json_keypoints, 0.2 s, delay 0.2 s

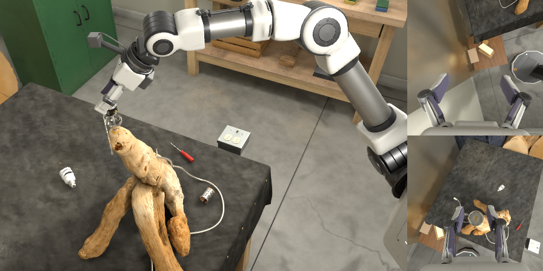R 701 -500 694, 59 -24 -77, -37 -93 1, 46. L 586 236 695, 39 -19 -90, -85 -45 -27, 96. Camera 710 244 1282, -21 -68 -70, -95 31 -1
{"right": {"points": [630.3, -471.3, 786.5, 713.5, -469.7, 694.0, 689.0, -530.9, 694.4]}, "left": {"points": [539.4, 258.8, 803.6, 536.5, 209.2, 679.9, 635.1, 261.9, 710.9]}}

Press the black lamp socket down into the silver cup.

{"right": {"points": [629.2, -470.8, 786.9, 708.2, -479.8, 694.5, 692.2, -519.7, 694.8]}, "left": {"points": [538.5, 259.5, 803.6, 535.8, 209.8, 680.0, 634.4, 262.5, 711.1]}}
